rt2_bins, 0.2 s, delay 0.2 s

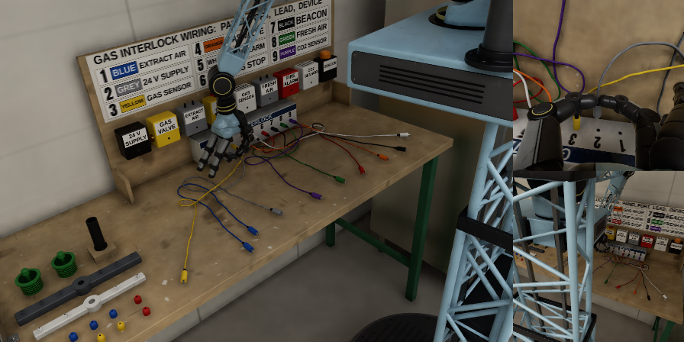R 738 59 37, 0 -8 -100, 5 100 -8, 0, tips 0 -14 158, 30 123 157, 0 9 160, -30 126 155. Base. Camera -261 834 757, 65 -55 -53, -69 -72 -9

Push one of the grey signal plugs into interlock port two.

0 135 129 129 128 128 128 255 128 128 128 128 128 128 128 128 128 128 128 128 128 128 128
